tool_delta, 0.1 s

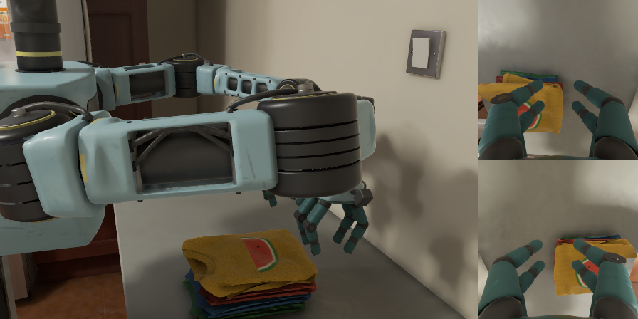R 159 356 662, -8 100 -3, -96 -9 -27, 44, tips 19 -31 131, 19 30 131, -19 30 131, -19 -30 131. L 102 356 858, -8 100 -3, 96 8 27, 44, tips 19 30 131, 19 -30 131, -19 -30 131, -19 30 131. Base. Camera 1292, 1 30 95, 100 -2 0

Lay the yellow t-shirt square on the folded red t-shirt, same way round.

R526515491503500500504t500498500i500501500m500501500r500499500 L528483491497500500504t500502500i500499500m500499500r500502500 B500500500
